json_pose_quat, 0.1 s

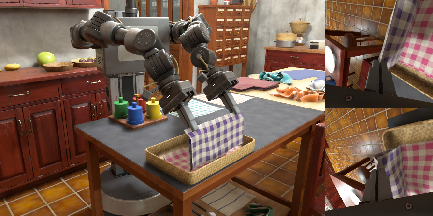R 850 -132 135, 63 17 -75, -73 -20 -66, 2. L 799 60 136, 63 17 -76, -73 -19 -65, 2. Base. Camera 1453 -522 418, -85 42 -30, 45 90 -1
{"right": {"position": [0.850, -0.132, 0.135], "rotation": [0.278, -0.743, 0.570, -0.213], "gripper": 0.002}, "left": {"position": [0.799, 0.060, 0.136], "rotation": [0.277, -0.743, 0.571, -0.212], "gripper": 0.002}, "base": [0.000, 0.000, 0.000]}

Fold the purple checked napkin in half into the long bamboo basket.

{"right": {"position": [0.850, -0.132, 0.127], "rotation": [0.279, -0.743, 0.570, -0.213], "gripper": 0.004}, "left": {"position": [0.799, 0.060, 0.129], "rotation": [0.278, -0.742, 0.571, -0.213], "gripper": 0.004}}
